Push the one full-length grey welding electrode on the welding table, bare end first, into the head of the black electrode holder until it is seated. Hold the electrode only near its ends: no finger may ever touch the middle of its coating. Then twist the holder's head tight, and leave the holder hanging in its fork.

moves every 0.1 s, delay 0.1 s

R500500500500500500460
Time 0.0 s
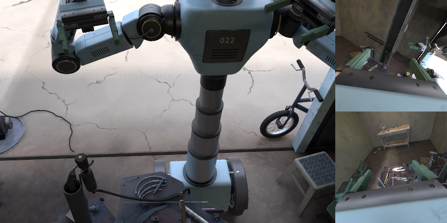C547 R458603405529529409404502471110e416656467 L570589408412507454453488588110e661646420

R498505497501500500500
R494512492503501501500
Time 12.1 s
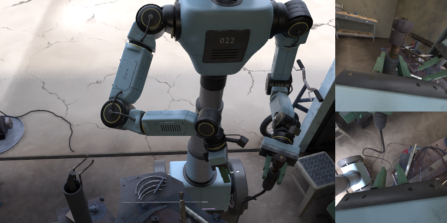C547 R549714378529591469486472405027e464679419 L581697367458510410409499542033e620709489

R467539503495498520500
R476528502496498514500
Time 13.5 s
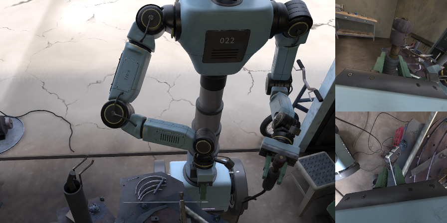C547 R533742376500593463501463407019e463682422 L582697367458510410409499542033e620709489

R499521493
R500514495
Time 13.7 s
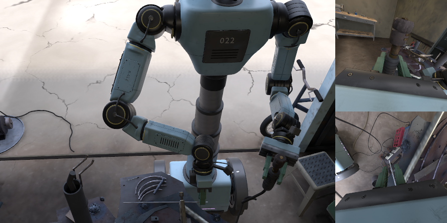C547 R533747374501593463501463407019e464684423 L581697367458510410409499542033e620709489

R500508497500500500481
hold
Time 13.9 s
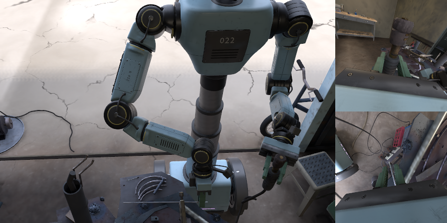C547 R533749374501593462501462407019e465684423 L581697367458510410409499542033e620709489

hold
hold
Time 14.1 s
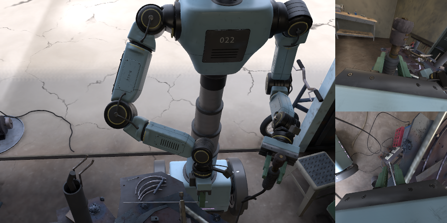C547 R533749374500593462501462407019e465684423 L581697367458510410409499542033e620709489

hold
hold
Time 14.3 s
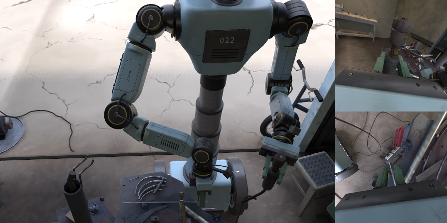C547 R533749374500593462501462407019e465684423 L581697367458510410409499542033e620709489

hold
hold
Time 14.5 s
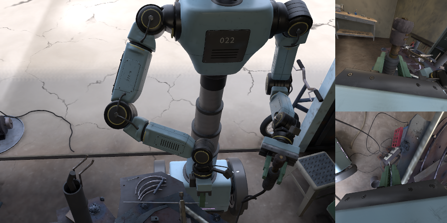C547 R533748372501592461501461408004e465684423 L582697367458510410409499542033e620709489

hold
hold
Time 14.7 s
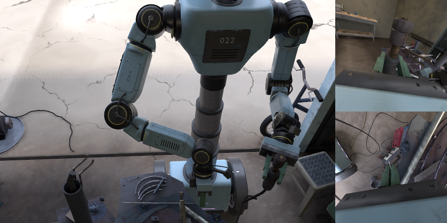C547 R533749372501592461501461408003e465684423 L582697367458510410409499542033e620709489

R499504504
R499500504
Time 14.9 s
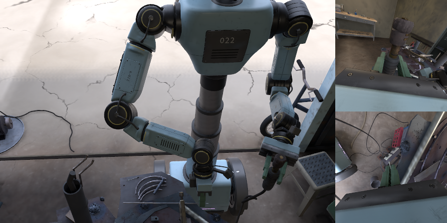C547 R533749373501592461501461408003e465684423 L582697367458510410409499542033e620709489

R500493504
R500483503501501500500
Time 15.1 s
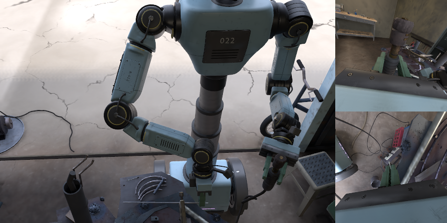C547 R533748373501593462501462407003e465684423 L582697367458510410409499542033e620709489

R502473502501504500500
R505466501502508499500
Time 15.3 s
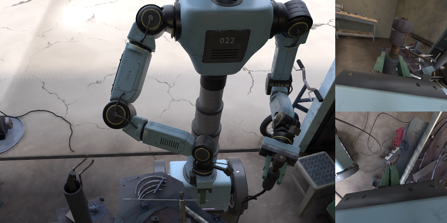C547 R533744374501593463500463407003e464683423 L581697367458510410409499542033e620709489

R509460501504513497500e511496492
R512455500506519497500e517494488
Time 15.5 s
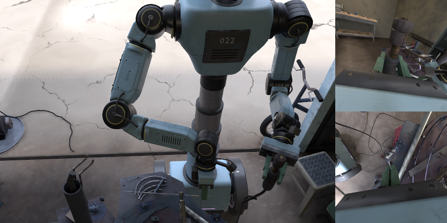C547 R535736374499594465493465407003e465682421 L581697367458510410409499542033e620709489

R514453501507522496500e520483478
R515452500507523496500e518471471
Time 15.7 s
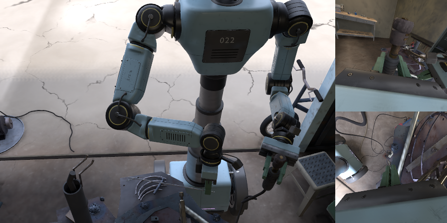C547 R538726374497595470478470407003e468681419 L581697367458510410409499542033e620709489

R516451500507523496500e517464470
R516452501508523496500e518461472
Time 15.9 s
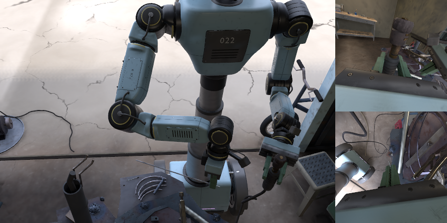C547 R541716374496597475461475411003e472675413 L581697367458510410409499542033e620709489

R520454504508524496500e520460474
R526458508507523496500e523460478
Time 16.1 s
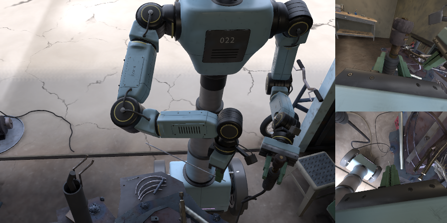C547 R545705374495598481445481418003e476667406 L581697367458510410409499542033e620708489

R533461514507523496500e527459481
R538466519507523496500e531461485
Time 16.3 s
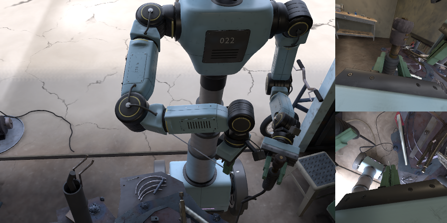C547 R551696376495599487432487428003e481658401 L581697367458510410409499542033e620709489

R541471520507521496500e533463489
R541476518506518496500e532465493
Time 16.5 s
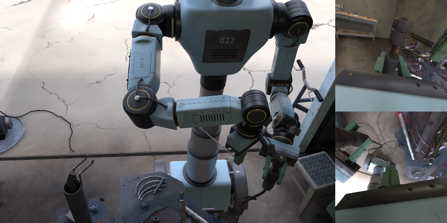C547 R560689381496600492420493440003e487650398 L581697367458510410409499542033e620709489

R536484513504514497500e529478498
R532493508503510498500e529490501
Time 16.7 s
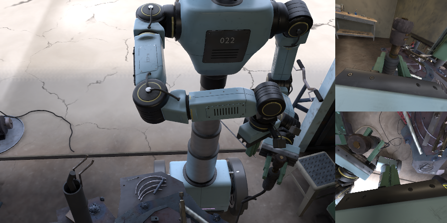C547 R568684384498600497413497450003e494642396 L582697367458510410409499542033e620709489

R524499504502505499500e524497502
R516500501501502499500e515500502
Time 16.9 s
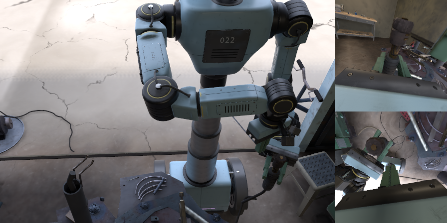C547 R575684386499600499410499456003e501639397 L581697367458510410409499542033e620708489

R509500500500501499500
hold
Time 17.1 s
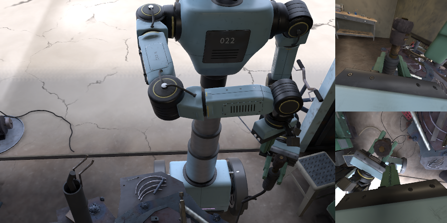C547 R578683386500600499410499457003e504639397 L582697367458510410409499542033e620709489

hold
hold
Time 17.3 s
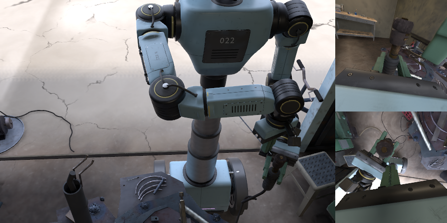C547 R578684386500600499410499457003e505639397 L582697367458510410409499542033e620709489

R502497496498501499500
R503494493496502498500
R504495492497502498500
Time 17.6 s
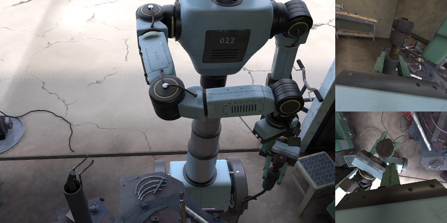C547 R578683385500600498410499457003e505639397 L582697367458510410409499542033e620709489

R503498492498501499500
R504499491
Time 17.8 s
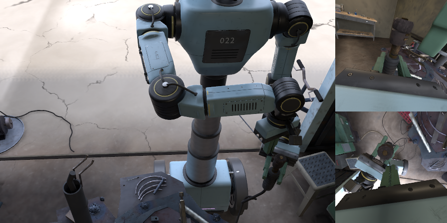C547 R579682383502600495409500459003e505638397 L582697367458510410409499542033e620709489

R504500492
R504500493
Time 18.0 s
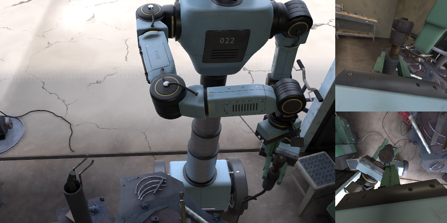C547 R580682381502600495409499459003e506638397 L581697367458510410409499542033e620709489

R503500493
hold
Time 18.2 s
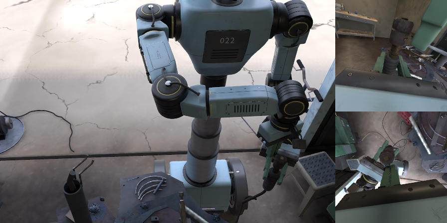C547 R581682381501600496409499459003e507638397 L582697366459511410409498541033e620709488

hold
R499500500
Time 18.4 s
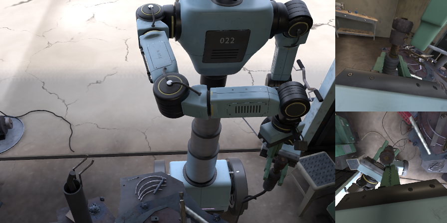C547 R581682380501600496409499459003e508637397 L582697366459511410409498541033e620709488

R498500503
R497500506
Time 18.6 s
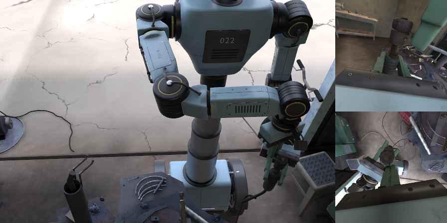C547 R581682380501600496409499459003e507637397 L582697366459511410409498541033e620709488

R496500507
R497500506
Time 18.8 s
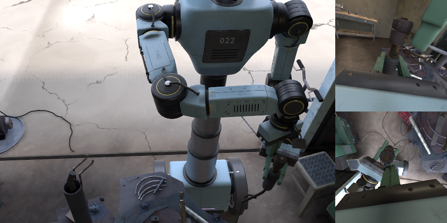C547 R580682381502600495409500459003e506638397 L581697367459510410409499542033e620709489

hold
hold
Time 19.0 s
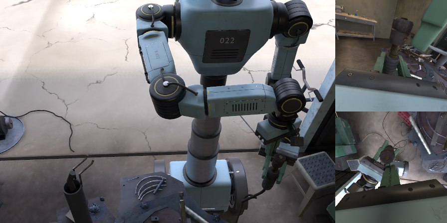C547 R580682382503600493409500459003e505638397 L581697367459510410409500542033e620709489

hold
R499500503501499501540
R499500503501499501540
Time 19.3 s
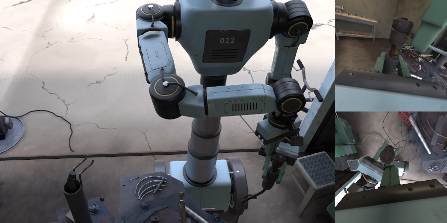C547 R580682382503600493409500459003e505638397 L581697367458510410409500542033e620709489

R499500502501500500540
R499500500501500500527
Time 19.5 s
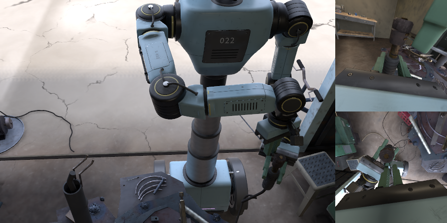C547 R580682383502600494409499459018e505638397 L581697367458510410409499542033e620709489

hold
hold
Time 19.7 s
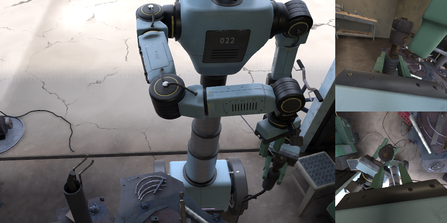C547 R579682382502600494409500459045e505638397 L582697367458510410409499542033e620709489

R501498500500499500513
R501495498501496501500
